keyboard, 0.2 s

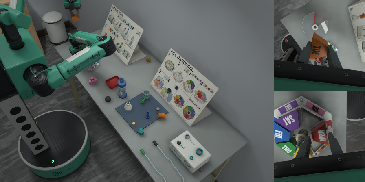R -413 1171 1313, 0 100 0, -81 0 -58, 42. L -447 959 1546, 1 100 -1, 100 -1 -3, 37. Base. Camera 1239, 1 76 65, 100 -1 0

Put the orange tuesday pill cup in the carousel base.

R> d11 r36 s13 L> d2 f49 s17 e3 x10
